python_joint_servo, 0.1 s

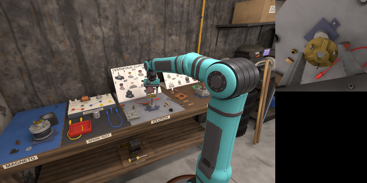R joints -13 -4 106 0 77 32, 597 119 118, 1 0 -100, 32 95 0, 59. Base. Camera -311 360 583, 90 -13 -42, -18 -98 -6
arm.servo_j([-0.221, -0.076, 1.859, -0.004, 1.352, 0.551])
arm.gripper.move(0.059)
base.move(0.000, 0.000, 0.000)

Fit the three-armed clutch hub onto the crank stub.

arm.servo_j([-0.219, -0.073, 1.873, -0.004, 1.334, 0.550])
arm.gripper.move(0.055)
